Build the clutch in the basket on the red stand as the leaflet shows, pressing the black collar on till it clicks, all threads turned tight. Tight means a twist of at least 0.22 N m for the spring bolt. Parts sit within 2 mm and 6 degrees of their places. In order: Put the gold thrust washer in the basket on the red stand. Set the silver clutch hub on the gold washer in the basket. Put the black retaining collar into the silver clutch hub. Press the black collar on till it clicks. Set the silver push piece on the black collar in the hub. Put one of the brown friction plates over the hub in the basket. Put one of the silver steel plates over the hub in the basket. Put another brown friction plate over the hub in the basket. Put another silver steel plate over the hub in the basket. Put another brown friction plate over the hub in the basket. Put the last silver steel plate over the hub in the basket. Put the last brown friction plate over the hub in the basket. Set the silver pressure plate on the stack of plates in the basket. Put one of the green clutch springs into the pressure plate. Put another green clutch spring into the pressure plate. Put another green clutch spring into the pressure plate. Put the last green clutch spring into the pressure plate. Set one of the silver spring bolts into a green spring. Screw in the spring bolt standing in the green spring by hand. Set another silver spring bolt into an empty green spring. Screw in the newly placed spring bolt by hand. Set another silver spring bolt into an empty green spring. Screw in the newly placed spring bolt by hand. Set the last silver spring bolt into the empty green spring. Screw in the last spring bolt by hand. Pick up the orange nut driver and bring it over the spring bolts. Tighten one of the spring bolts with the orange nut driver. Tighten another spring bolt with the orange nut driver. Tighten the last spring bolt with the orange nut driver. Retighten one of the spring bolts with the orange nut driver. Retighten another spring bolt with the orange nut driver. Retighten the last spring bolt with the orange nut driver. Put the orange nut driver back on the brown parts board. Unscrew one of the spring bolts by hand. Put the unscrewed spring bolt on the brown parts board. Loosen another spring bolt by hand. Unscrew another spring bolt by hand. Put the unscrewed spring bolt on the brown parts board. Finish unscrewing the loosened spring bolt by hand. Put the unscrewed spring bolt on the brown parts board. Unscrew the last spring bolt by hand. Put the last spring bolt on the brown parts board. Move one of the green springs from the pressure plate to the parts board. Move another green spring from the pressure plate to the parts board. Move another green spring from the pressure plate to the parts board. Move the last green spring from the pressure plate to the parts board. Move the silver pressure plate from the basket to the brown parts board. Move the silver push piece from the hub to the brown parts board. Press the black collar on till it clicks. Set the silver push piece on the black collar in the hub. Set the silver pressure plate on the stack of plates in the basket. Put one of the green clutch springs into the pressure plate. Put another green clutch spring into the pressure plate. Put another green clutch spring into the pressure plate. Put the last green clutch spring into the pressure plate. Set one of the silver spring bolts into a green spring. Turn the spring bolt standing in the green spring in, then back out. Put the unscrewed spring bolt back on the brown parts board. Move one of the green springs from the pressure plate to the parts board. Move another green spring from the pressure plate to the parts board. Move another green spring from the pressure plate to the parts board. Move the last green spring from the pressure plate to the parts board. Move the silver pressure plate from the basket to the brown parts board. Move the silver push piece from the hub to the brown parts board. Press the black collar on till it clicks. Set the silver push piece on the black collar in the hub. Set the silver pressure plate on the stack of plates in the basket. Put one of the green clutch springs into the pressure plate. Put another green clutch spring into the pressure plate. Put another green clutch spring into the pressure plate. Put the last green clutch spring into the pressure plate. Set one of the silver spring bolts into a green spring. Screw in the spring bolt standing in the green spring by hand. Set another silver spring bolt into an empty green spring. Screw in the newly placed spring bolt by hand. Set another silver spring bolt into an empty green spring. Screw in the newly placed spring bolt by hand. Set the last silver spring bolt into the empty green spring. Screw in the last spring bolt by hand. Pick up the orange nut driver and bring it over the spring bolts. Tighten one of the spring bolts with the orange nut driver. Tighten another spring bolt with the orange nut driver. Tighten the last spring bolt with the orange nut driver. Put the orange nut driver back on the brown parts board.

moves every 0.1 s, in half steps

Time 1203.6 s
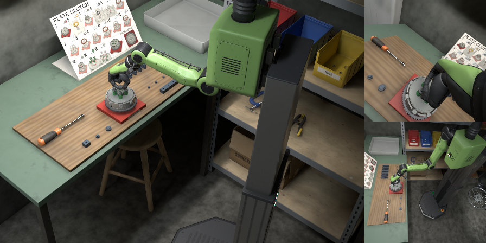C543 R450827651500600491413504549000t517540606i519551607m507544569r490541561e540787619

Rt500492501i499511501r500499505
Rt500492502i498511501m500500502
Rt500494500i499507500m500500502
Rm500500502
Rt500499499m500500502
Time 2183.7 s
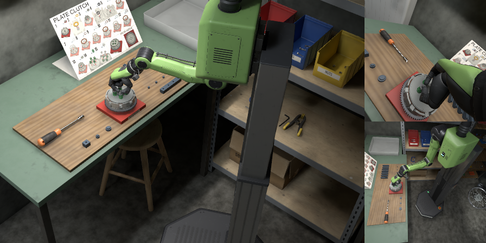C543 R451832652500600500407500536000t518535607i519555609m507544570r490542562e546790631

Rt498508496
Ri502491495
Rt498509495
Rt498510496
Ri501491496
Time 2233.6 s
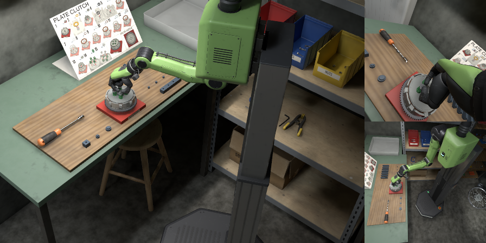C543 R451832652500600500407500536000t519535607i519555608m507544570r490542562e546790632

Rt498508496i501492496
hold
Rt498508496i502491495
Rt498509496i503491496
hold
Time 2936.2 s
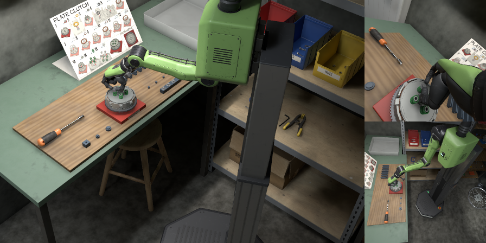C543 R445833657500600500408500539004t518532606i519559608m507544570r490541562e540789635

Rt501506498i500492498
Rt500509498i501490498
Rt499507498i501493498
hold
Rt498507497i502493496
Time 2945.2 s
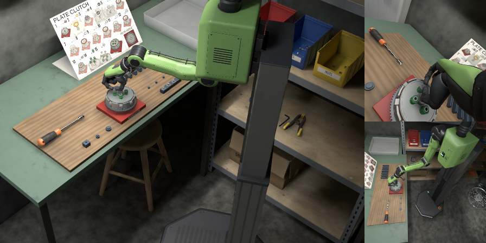C543 R445833657500600500408500539000t516535607i521556608m507544570r490541562e539789635

Rt499499499i501502499
Rt498497499i501504499
Rt499497500
Rt501498500i499503500
Rt502499500i498501500
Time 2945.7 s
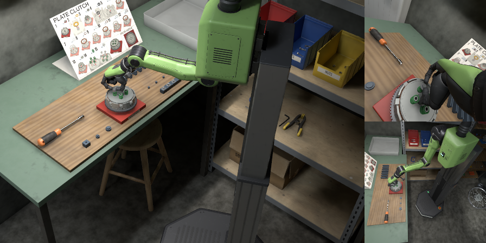C543 R445833657500600500408500539005t516532606i521560607m507544570r490541562e540789635

Rt502500500i497501501
Rt499500500i501500500
Rt500499500i499501500m500499503r500499502
Rt501499500i498502500m500499504r500499504
Rt502500500
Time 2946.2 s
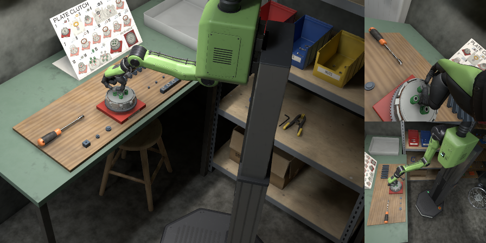C543 R445833657500600500408500539006t517532606i518561608m507543573r490540565e540789635

Ri499501500
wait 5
R500498498
hold
hold
hold
Rt499504500i500495500
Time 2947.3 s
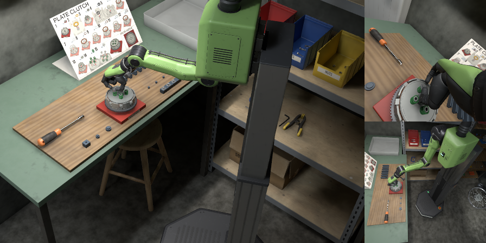C543 R445833657500600500408500539005t518532606i518562608m507543574r490540566e540789634

hold
Ri501495500
Rt500498500i500495500
Ri500495500
Ri500499500
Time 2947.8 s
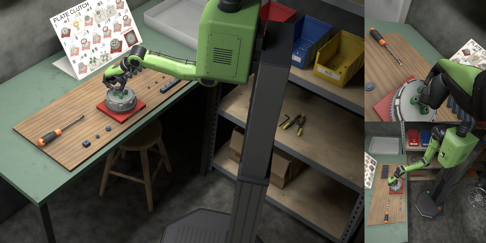C543 R444833657500600500408500539001t517533606i519555608m507543574r490540566e539789634

Rt501502499i501498498m500500499r500500499
Rt501505498i501497497m500500497r500500497
R502500500t501505498i501496497
Rt501505498i501494497m500500497r500500497
Rt500505498m500500497r500500497
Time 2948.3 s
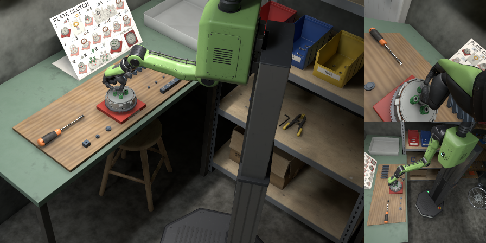C543 R445833657500600500408500539000t518535606i519556608m507544570r490540562e539789634

Rm500500497
Rm500500497r500500497
hold
Rm500500497r500501497
hold
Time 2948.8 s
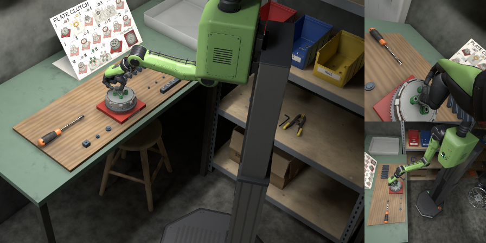C543 R445833657500600500408500539000t518535606i519556608m507544566r490541558e540789635

Rm500500497r500501498
hold
hold
Rm500501499r500501499
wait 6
Rt501503498i501498498m500500501r500500501
Rt500498500i500504500m500500502r500499502
Ri500505500m500500503r500499503
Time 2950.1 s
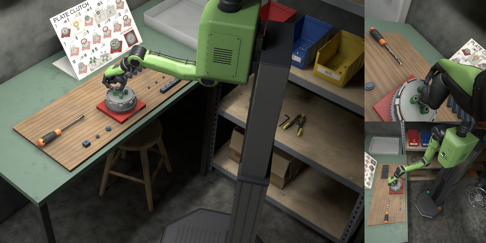C543 R445833657500600500408500539002t518534606i519557608m507545564r490542557e540789635

Rt501498500m500500503
Ri499502500r500500502
Rt502499500m500500502
Rt501500500i499499500r500500502
Rt501502499i500496499m500500502
Rt500506498i501492498
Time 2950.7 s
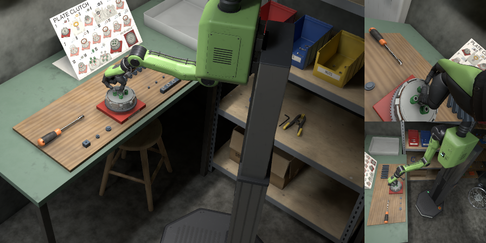C543 R445833657500600500408500539002t520534605i518558608m507544568r490542561e540789635

Rt500508498i502490498
Rt498507499i501492498
Rt498507498r500500501
Ri501493496m500500501
Rt498507496i502493496
Rt498508496i503492496
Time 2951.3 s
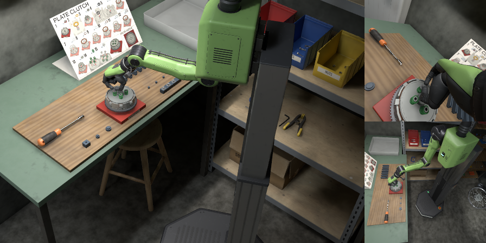C543 R445832657500600500408500539000t518535607i519556609m507544570r490542562e540789635

Rt497508496
Rt498509496
Rt498509497i500492496
Ri499492496
Rt496501499i502499499
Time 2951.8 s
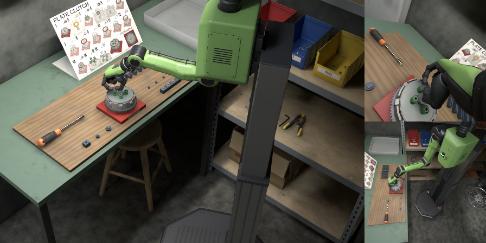C543 R445833657500600500408500539000t513537607i525554609m507544570r490542562e540789635

Rt495499499i503502500
Rt496498499i503503500
Rt500497500i501504500
Rt506497500i496504500
Rt510497500i492504500
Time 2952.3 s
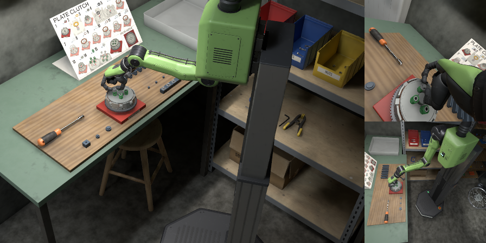C543 R445833657500600500408500539002t511534606i526558608m507544570r490542562e540789635

Rt510498500i492503500
Rt506500499i495499499
Rt502504499i499494499
Rt500508498i501490497
Rt498507498i501491497
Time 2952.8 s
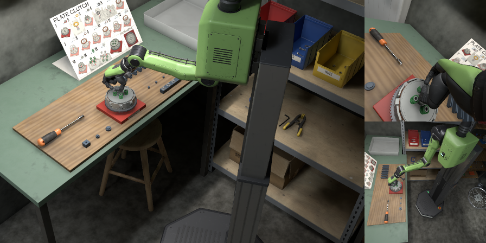C543 R445833657500600500408500539001t520535606i519556608m507544570r490542562e540789635

Rt498507498
Rt498507497
Rt498507497i502492497
Rt498507496i503492496
Rt497508496
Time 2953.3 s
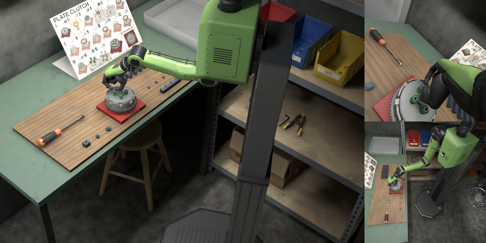C543 R445833657500600500408500539000t517535607i521556609m507544570r490542562e540789635

hold
Rt498509497i500492496
hold
Rt496502499i502498499
Rt496499499i503500499
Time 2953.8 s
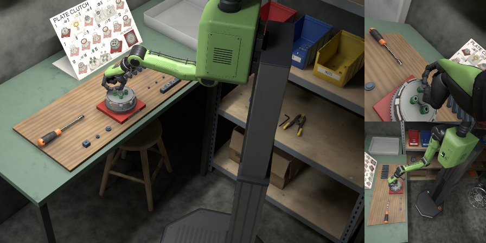C543 R445833657500600500408500539000t511537607i525554608m507544570r490542562e540789635

Rt495498499i503503500
Rt498497500
Rt503497500i497505500
Rt509497500i493504500
Rt511498500i491503500
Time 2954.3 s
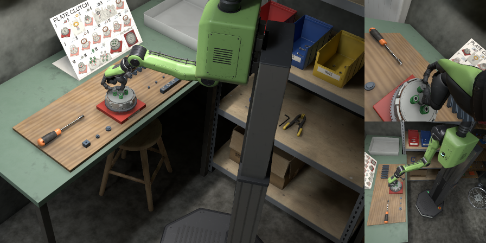C543 R445833657500600500408500539004t515533606i522560608m507544570r490542562e540789635

Ri494500500
Rt504503499i498496499
Rt501506498i501492498
Rt499508497i501490497
Rt498507498
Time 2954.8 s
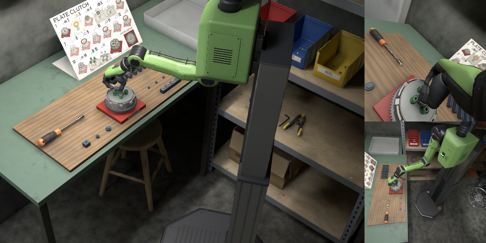C543 R445833657500600500408500539001t520534606i518556608m507544570r490542562e540789635

Ri501493497
Rt498507497i502493496
Rt497508496
Ri503492496
Rt497508496
Rt498509496
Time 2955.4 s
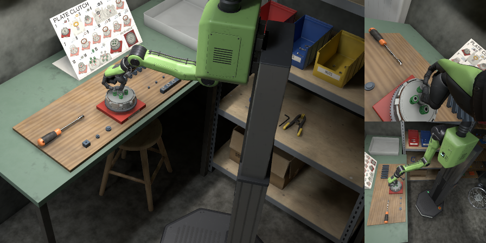C543 R445833657500600500408500539000t516535607i523555609m507544570r490542562e540789635

Ri499491496
hold
Rt496501499i503499499
Rt494499499i503503499
hold
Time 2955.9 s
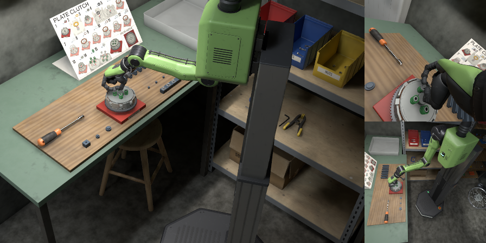C543 R445833657500600500408500539000t510537606i526554608m507544570r490542562e540789635

Rt500497500i499505500
Rt507497500i495504500
Rt510497500i491504500
Rt509498500i493501500
Rt505501500i496498500
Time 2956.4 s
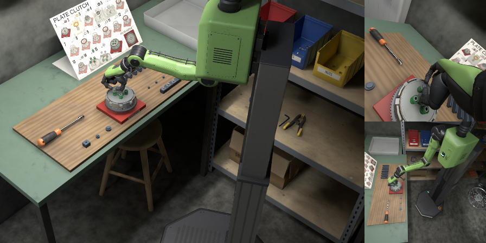C543 R445833657500600500408500539005t518533606i519560608m507544570r490542562e540789635

Rt502505499i500493499
Rt500508498i501490498
Rt498507498i501491497
hold
Rt498507497i502493496
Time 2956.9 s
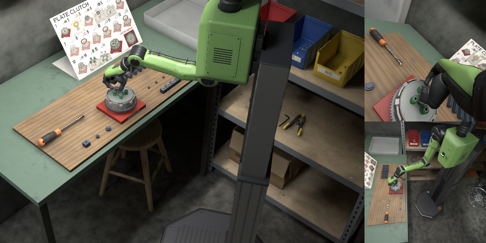C543 R445833657500600500408500539000t518535607i518556609m507544570r490542562e540789635

Rt498507496
Rt498508496
Rt497508496i502492496
Rt498509496
Rt498509496
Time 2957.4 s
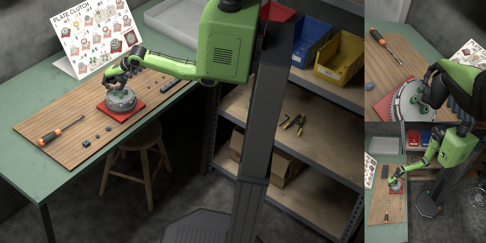C543 R445833657500600500408500539000t514536607i523555609m507544570r490542562e540789635

Ri500491496
Rt497501499i503498499
Rt496499499i504501499
Rt496498500i503503500
Rt499497500i501504500
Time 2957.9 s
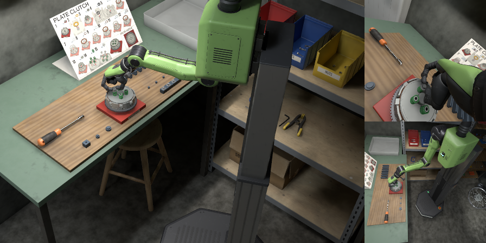C543 R445833657500600500408500539000t509536606i528556608m507544570r490542562e540789635

Rt504497500i496504500
Rt509497500i492504500
Rt510498500i491503500
Rt507500500i495500500
Rt503504499i499495499
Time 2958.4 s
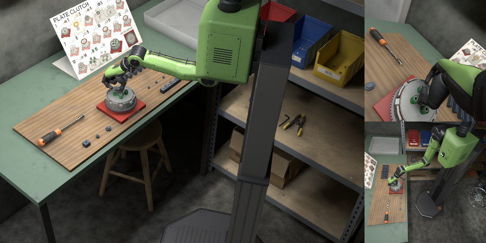C543 R445833657500600500408500539004t520533606i518560608m507544570r490542562e540789635

Rt500507498i501491498
Rt500508497i502490497
Rt498507497
Rt498507497
Rt497507497
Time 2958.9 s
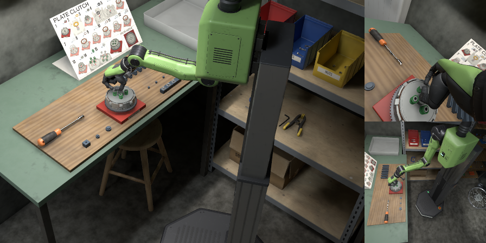C543 R445833657500600500408500539000t518535607i520556609m507544570r490542562e540789635

Rt497508497
Ri501492496
Rt498509496i502492496
Rt498509496
Ri501491496
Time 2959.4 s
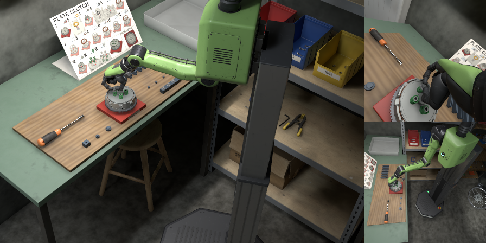C543 R445833657500600500408500539000t513536607i524555609m507544570r490542562e540789635

Rt499509496
Rt496500499i502500499
Rt495498500i502503500
Rt497497500i502504500
Rt503497500i499505500
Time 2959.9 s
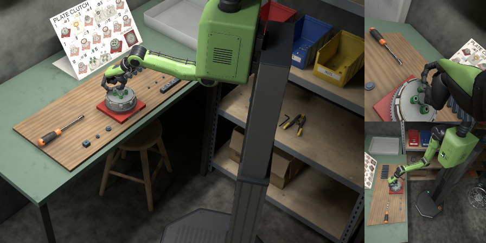C543 R445833657500600500408500539000t508535606i528556608m507544570r490542562e540789635

Rt508497500i494505500
Rt511497500i491504500
Rt508499500i493501500
Rt504502499i497496499
Rt501506498i500492498
